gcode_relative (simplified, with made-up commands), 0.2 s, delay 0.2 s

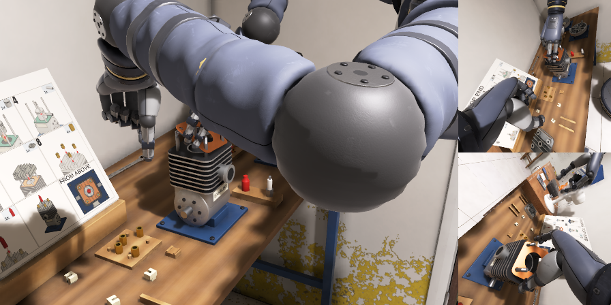R 447 -23 1008, 33 -8 -94, 29 96 2, 96, tips 15 -11 123, 24 104 125, 6 106 125, -10 40 66, -22 39 60. L 459 243 1095, 0 0 -100, -52 86 0, 25, tips 15 -19 125, 15 -74 126, 6 -43 74, -10 -40 66, -22 -39 60. Base. Camera 176 841 1380, 24 -88 -42, -97 -25 -1

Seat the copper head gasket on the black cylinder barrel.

T1 G91 G1 X-2.1 Y1.0 Z-0.1 A-0.7 B-3.5 C-0.4 S96.0
T2 G91 G1 X0.0 Y0.0 Z0.0 A0.0 B0.0 C0.0 S24.9
